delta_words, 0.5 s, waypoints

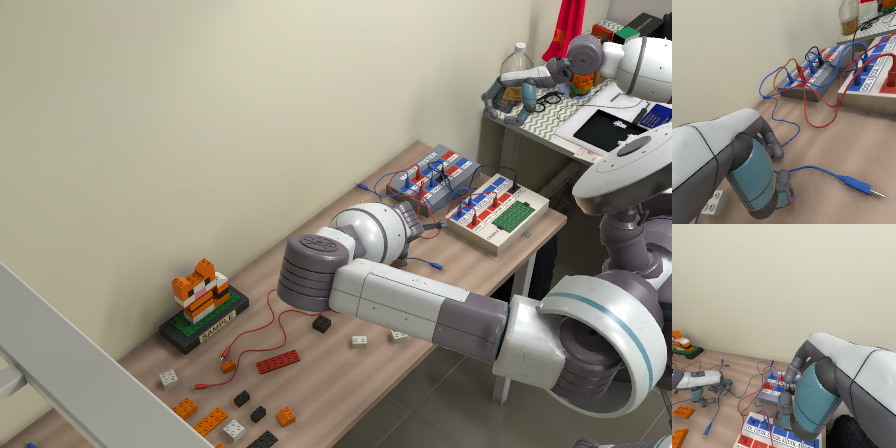R 386 1288 1745, -38 82 -43, -75 0 66, 6, tips 24 39 133, 26 78 135, 8 54 93. L 129 1550 1548, 7 100 3, 30 0 -95, 10, tips 24 -37 134, 26 -80 135, 9 -54 92. Camera 1560, -1 68 73, 100 1 0

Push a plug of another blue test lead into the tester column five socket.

R close 1t500500500i500500500m500500500 L up 16 open 1t500501501i500500500m500500501
